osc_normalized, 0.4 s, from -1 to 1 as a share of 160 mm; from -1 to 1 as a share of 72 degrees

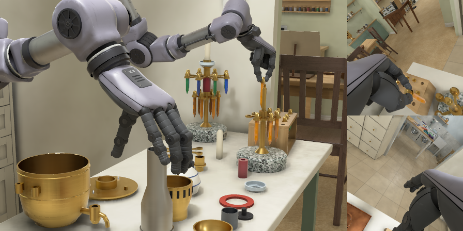R 600 -440 270, 0 0 -100, 100 0 0, 96, tips 15 -12 123, 26 105 124, 5 106 125, -16 106 122, -40 102 103. L 468 475 260, 0 1 -100, -47 -88 -1, 0, tips 14 -35 124, 21 -55 125, 5 -45 63, -12 -43 56, -28 -40 51. Base. Camera 989 -1107 506, -45 86 -22, 88 47 1

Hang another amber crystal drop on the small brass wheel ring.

[0.000, 0.000, 0.000, 0.000, 0.000, 0.000, -1.00, 0.000, 0.000, 0.000, 0.000, 0.000, 0.000, 0.000, 0.000, 0.000, 0.000, 0.000, 0.000, 0.000, 0.000, 0.000, -0.035, -0.195, 0.026, 0.000, 0.000, 0.000, 1.00, 0.004, 0.029, 0.014, 0.000, -0.024, 0.011, 0.000, 0.000, 0.000, 0.000, 0.000, 0.000, 0.000, 0.000, 0.000, 0.000, 0.000, 0.000]
